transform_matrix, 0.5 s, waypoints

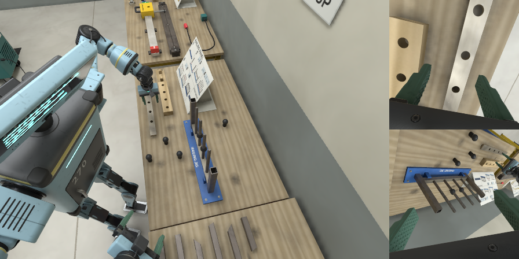R 409 -192 381, -3 76 -65, -85 33 42, 110. L 142 534 98, 1 -2 -100, -91 -41 0, 65. Base. Camera 578 -290 1088, -11 56 -82, 98 20 0
right matrix: -0.529 -0.848 -0.027 0.409 -0.560 0.325 0.762 -0.192 -0.638 0.418 -0.647 0.381; gripper: 0.110
left matrix: 0.413 -0.911 0.009 0.142 -0.911 -0.413 -0.017 0.534 0.019 -0.001 -1.000 0.098; gripper: 0.065
base: 0.000 0.000 0.000

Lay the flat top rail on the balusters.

left matrix: 0.414 -0.910 0.008 0.112 -0.910 -0.414 -0.015 0.549 0.017 -0.001 -1.000 0.063
